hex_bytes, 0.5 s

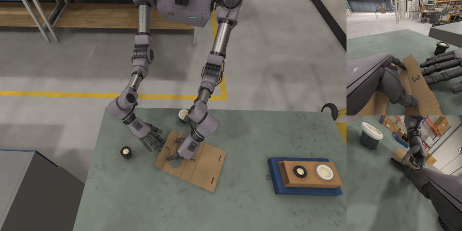R -123 890 455, 16 98 -11, 80 -19 -57, 24, tips 55 104 74, 30 139 102, 5 147 108, -20 145 98, -44 120 88. L 0 863 377, -52 83 22, 33 -5 94, 55, tips 16 2 125, 25 -93 126, 5 -44 74, -11 -40 66, -27 -37 60. Base. Camera 1777, 0 83 55, 100 0 0

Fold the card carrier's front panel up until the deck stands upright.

8359357E8800800800AB880080080080A8137D780083A7BD8008008008008008008008007FB800800800D8281A6AA7F47E99557F58008007DF8027F77E18037F87E7800800800
